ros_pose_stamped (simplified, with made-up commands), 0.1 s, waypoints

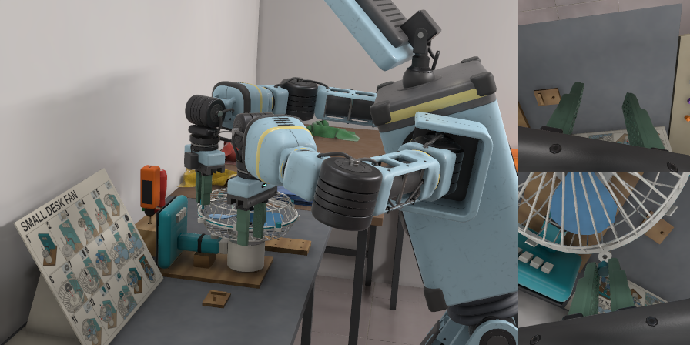R 554 34 207, 0 0 -100, -71 71 0, 12. L 383 316 231, 0 0 -100, 35 94 0, 46. Base. Camera 121 1691 734, 17 -95 -26, -98 -19 5
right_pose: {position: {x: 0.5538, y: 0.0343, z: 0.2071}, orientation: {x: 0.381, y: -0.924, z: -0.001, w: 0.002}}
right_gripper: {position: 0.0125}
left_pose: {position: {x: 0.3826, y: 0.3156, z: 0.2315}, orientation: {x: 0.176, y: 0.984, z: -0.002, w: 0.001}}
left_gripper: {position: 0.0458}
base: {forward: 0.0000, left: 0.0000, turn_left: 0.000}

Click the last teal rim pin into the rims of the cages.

right_pose: {position: {x: 0.5557, y: 0.0375, z: 0.2015}, orientation: {x: 0.389, y: -0.921, z: 0.000, w: -0.001}}
right_gripper: {position: 0.0065}
left_pose: {position: {x: 0.3828, y: 0.3145, z: 0.2318}, orientation: {x: 0.176, y: 0.984, z: -0.002, w: 0.002}}
base: {forward: 0.0002, left: 0.0000, turn_left: 0.000}
